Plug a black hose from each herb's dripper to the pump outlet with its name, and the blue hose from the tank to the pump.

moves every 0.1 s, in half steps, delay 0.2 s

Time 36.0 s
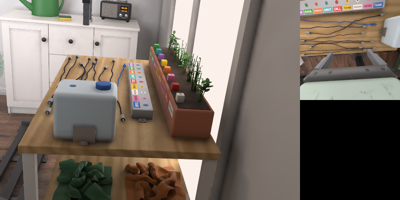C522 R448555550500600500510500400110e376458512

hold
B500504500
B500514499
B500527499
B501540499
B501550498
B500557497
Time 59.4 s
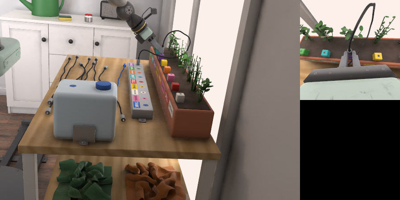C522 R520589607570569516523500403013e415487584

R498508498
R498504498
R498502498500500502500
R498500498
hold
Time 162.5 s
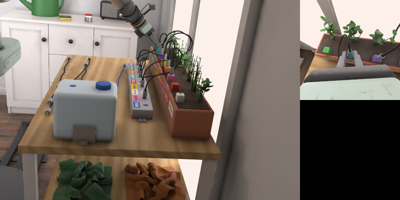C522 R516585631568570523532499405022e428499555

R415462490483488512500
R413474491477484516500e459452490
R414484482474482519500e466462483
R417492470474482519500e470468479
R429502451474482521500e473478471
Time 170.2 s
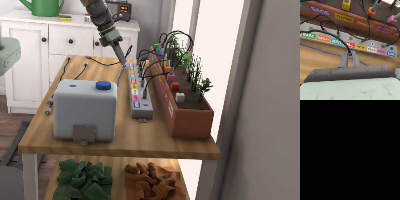C522 R486594570555583501527483405012e405485521

R548518499522522480500e529566453
R544524500522520480500e529576451
R540532500518516482500
R536538500511510489500
R526530501506506495500
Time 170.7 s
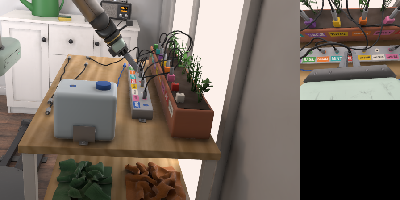C522 R498601570569572504508498400012e413502510

R514518501502502498500
R504510500
hold
hold
hold
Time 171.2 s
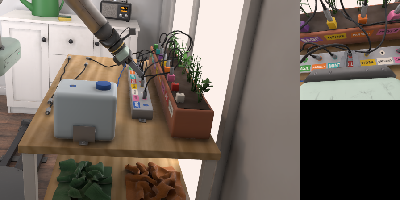C522 R501605570571571504507500400012e416509509

hold
R500504500
R500510500502500500500
R500512500
R500512500
R500514500
R502516500
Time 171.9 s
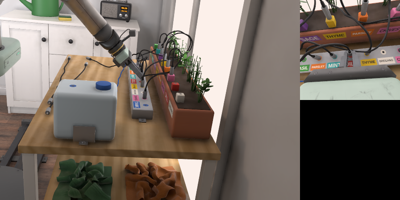C522 R501607570571571505507500400012e417512508

R500524498500500502500
R500534500501500506500
R500538500499500508500
R500544500499500510500
R498544500501500510500
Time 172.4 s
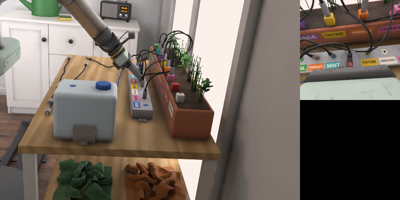C522 R501609570571570505506500400012e418514508

R498548500501500512500
R498538500501500510500
R500524500501500508500
R500512500501500506500
R500502500500500504500
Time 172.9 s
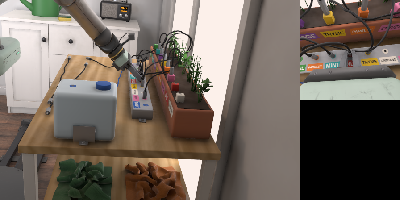C522 R501609570572570505506500400012e418515507

R500498500500500502500
R500496500
hold
hold
R498496500500500500510
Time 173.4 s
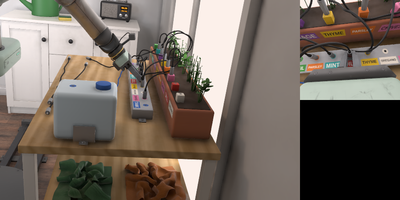C522 R501609570571571505506500400012e418514507

hold
hold
R500500500
R494494501
R482482498
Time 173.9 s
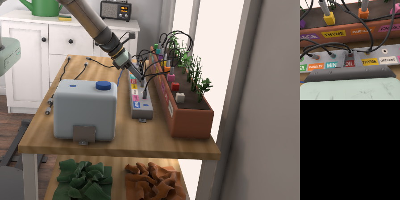C522 R501609570571571505506500400022e418513508

R463464496502502504500
R445446495503504510500
R437438496506506518500
R438440500509510525500
R441452518511512531500
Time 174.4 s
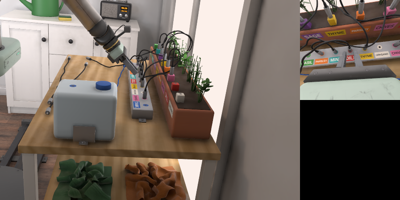C522 R490597569566575505504503400022e408499508

R444470542513514533500
R452488561514514535500
R459500570514514535500
R461508576513512533500e536522517
R461510576511512533500e543532512
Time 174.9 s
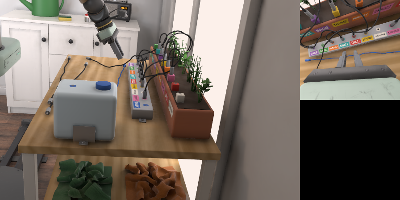C522 R477590579544589507490513401022e404486518

R463510576511512533500e544536516
R463510576513514533500e544538518
R463510574513514533500
R463508574513512533500
R463508576513512533500
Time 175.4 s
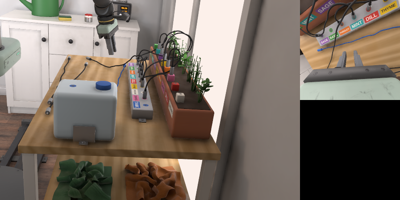C522 R467593599516598515472519406022e416495523

R465508574511514533500e543548524
R465510574511514533500e543552524
R463510574513512533500e539552524
R463508574513512533500e537550527
R465508574513514533500e535552529
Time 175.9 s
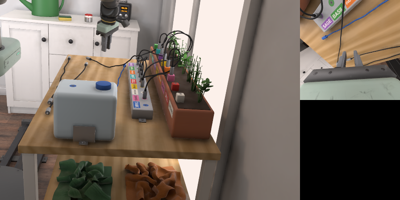C522 R457595620488596526455518412022e427508530

R465508574513514533500e531552527
R465508574513512533500e529556529
R465510574511512533500e529562531
R465514572511514533500
R466526566513514531500
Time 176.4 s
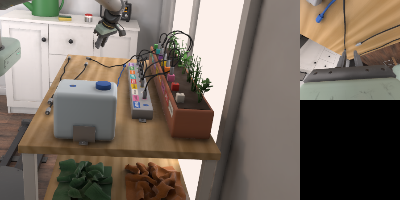C522 R447597641463584540440512421022e436523539

R469542557513514531500
R476552545511512527500
R483556528508508519500e511578511
R489548515505504512500
R495532507
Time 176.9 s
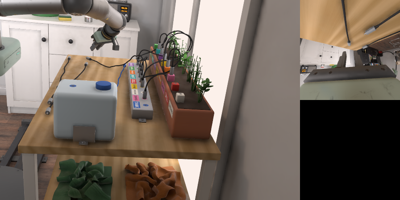C522 R439607656448567553429501429022e441542544

R498516502
hold
hold
hold
hold
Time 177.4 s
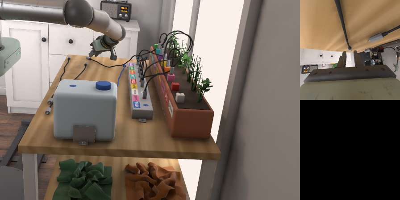C522 R438613658446564555429500430022e441547545

hold
R491504507498500496500
R483510516493502495500
R476518524491502491500
R475524527491500491500
R480522520495500494500
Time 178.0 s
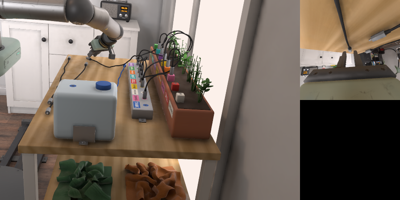C522 R435615661449568552428500430022e442543549

R489520509
R496512502
hold
hold
R500500500500500500477
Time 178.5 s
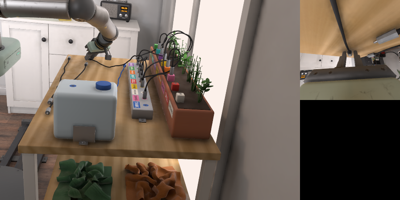C522 R432619663451571551428500430022e442543553

hold
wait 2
R500498500
R504484498
R507464491e496480484
R516442476498498496500e493464475
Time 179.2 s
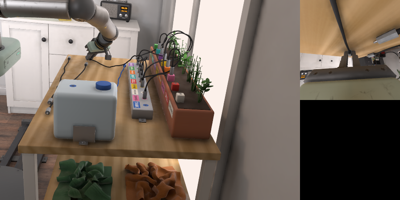C522 R432619663451571551428500430012e442542552

R526432457495496492500
R532440435493494487500
R536456416490494483500e477434446
R539466406490494479500e472438442
R541472404488492479500e471444447
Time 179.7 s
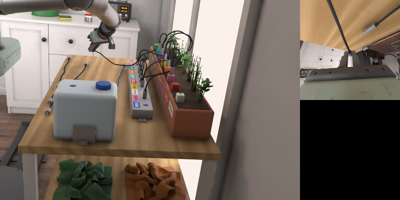C522 R438604652455576547430503428012e438527542

R541474404488492479500e467444449
R540476402488492477500e463446449
R538476400488492477500e459446452
R538476402488492479500e459452456
R539474404486492479500e458456458
